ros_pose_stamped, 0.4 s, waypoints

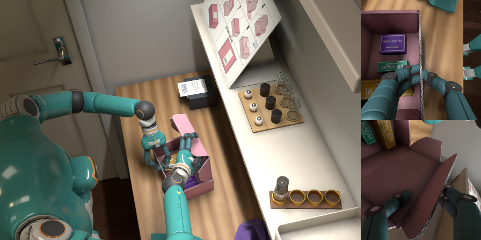R 540 41 215, 61 72 -34, -18 54 82, 45, tips 0 -30 145, 12 33 146, -12 30 146. L 416 106 56, -1 -50 -86, -100 5 -2, 0, tips 0 7 144, 12 -7 146, -12 -6 144. Base. Camera 218 -876 1595, 18 59 -79, 93 -36 -6
right_pose: {position: {x: 0.5399, y: 0.0411, z: 0.2152}, orientation: {x: 0.080, y: 0.815, z: 0.473, w: 0.325}}
right_gripper: {position: 0.0449}
right_thumb: {thumb_x: 0.0000, thumb_y: -0.0304, thumb_z: 0.1446}
right_index: {index_x: 0.0115, index_y: 0.0331, index_z: 0.1461}
right_middle: {middle_x: -0.0115, middle_y: 0.0300, middle_z: 0.1463}
left_pose: {position: {x: 0.4163, y: 0.1061, z: 0.0557}, orientation: {x: 0.665, y: -0.700, z: 0.186, w: 0.182}}
left_gripper: {position: 0.0000}
left_thumb: {thumb_x: 0.0000, thumb_y: 0.0073, thumb_z: 0.1436}
left_index: {index_x: 0.0115, index_y: -0.0071, index_z: 0.1457}
left_middle: {middle_x: -0.0115, middle_y: -0.0058, middle_z: 0.1444}
base: {forward: 0.0000, left: 0.0000, turn_left: 0.000}

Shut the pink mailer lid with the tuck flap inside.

right_pose: {position: {x: 0.5344, y: 0.0477, z: 0.1810}, orientation: {x: 0.008, y: 0.768, z: 0.446, w: 0.459}}
right_gripper: {position: 0.0185}
right_thumb: {thumb_x: 0.0000, thumb_y: -0.0136, thumb_z: 0.1406}
right_index: {index_x: 0.0115, index_y: 0.0190, index_z: 0.1433}
right_middle: {middle_x: -0.0115, middle_y: 0.0157, middle_z: 0.1433}
left_pose: {position: {x: 0.4123, y: 0.1072, z: 0.0427}, orientation: {x: 0.666, y: -0.701, z: 0.176, w: 0.185}}
left_thumb: {thumb_x: 0.0000, thumb_y: -0.0146, thumb_z: 0.1312}
left_index: {index_x: 0.0115, index_y: 0.0120, index_z: 0.1364}
left_middle: {middle_x: -0.0115, middle_y: 0.0101, middle_z: 0.1372}
